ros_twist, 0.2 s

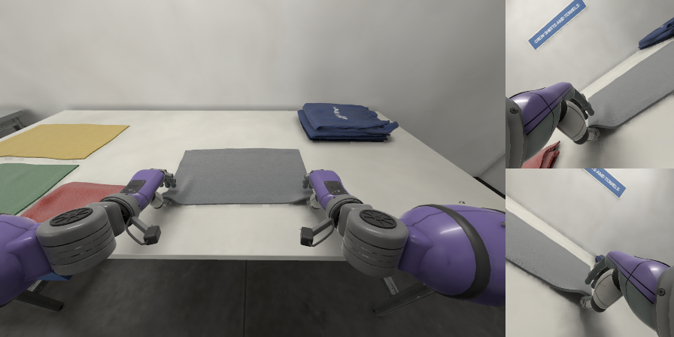R 514 -152 825, 51 0 -86, 86 0 51, 26, tips 15 27 125, 21 67 126, 4 67 125, -12 68 122. L 516 226 825, 50 0 -86, -86 0 -50, 28, tips 15 -26 125, 21 -68 125, 4 -68 125, -13 -69 122. Base. Head 0 40. Camera 209 0 1170, 76 0 -64, 0 -100 0

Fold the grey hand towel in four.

right_twist: {linear: {x: -0.010, y: -0.022, z: 0.003}, angular: {x: 0.00, y: 0.09, z: 0.00}}
right_gripper: {position: 0.033}
right_thumb: {thumb_x: 0.000, thumb_y: -0.013, thumb_z: 0.000}
right_index: {index_x: 0.000, index_y: 0.012, index_z: 0.000}
right_middle: {middle_x: 0.000, middle_y: 0.014, middle_z: 0.000}
right_ring: {ring_x: 0.000, ring_y: 0.014, ring_z: 0.000}
left_twist: {linear: {x: -0.009, y: 0.029, z: 0.007}, angular: {x: 0.00, y: 0.07, z: 0.00}}
left_gripper: {position: 0.035}
left_thumb: {thumb_x: 0.000, thumb_y: 0.015, thumb_z: 0.000}
left_index: {index_x: 0.000, index_y: -0.014, index_z: 0.000}
left_middle: {middle_x: 0.000, middle_y: -0.009, middle_z: 0.000}
left_ring: {ring_x: 0.000, ring_y: -0.010, ring_z: 0.000}
cmd_vel: {linear: {x: 0.000, y: 0.000}, angular: {z: 0.00}}
head: {pan: 0.00, tilt: 0.00}
